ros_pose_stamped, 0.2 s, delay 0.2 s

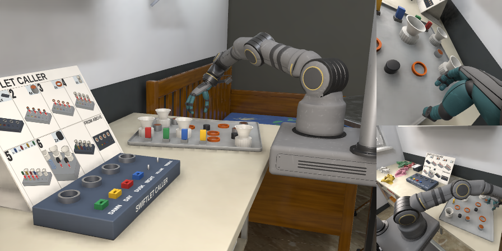R 517 -324 57, 0 0 -100, 78 63 0, 46, tips 13 10 105, 20 69 106, 5 69 105. Base. Camera 67 1205 395, 30 -92 -24, -95 -31 1
pose: {position: {x: 0.5175, y: -0.3240, z: 0.0574}, orientation: {x: -0.430, y: -0.903, z: 0.000, w: 0.002}}
gripper: {position: 0.0459}
thumb: {thumb_x: 0.0128, thumb_y: 0.0103, thumb_z: 0.1046}
index: {index_x: 0.0198, index_y: 0.0687, index_z: 0.1059}
middle: {middle_x: 0.0052, middle_y: 0.0688, middle_z: 0.1053}
base: {forward: 0.0000, left: 0.0000, turn_left: 0.000}

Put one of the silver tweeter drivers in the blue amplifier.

pose: {position: {x: 0.5485, y: -0.3069, z: 0.0663}, orientation: {x: -0.637, y: -0.771, z: -0.001, w: -0.001}}
thumb: {thumb_x: 0.0128, thumb_y: 0.0103, thumb_z: 0.1047}
index: {index_x: 0.0198, index_y: 0.0689, index_z: 0.1059}
middle: {middle_x: 0.0052, middle_y: 0.0688, middle_z: 0.1059}
base: {forward: 0.0000, left: -0.0002, turn_left: 0.000}
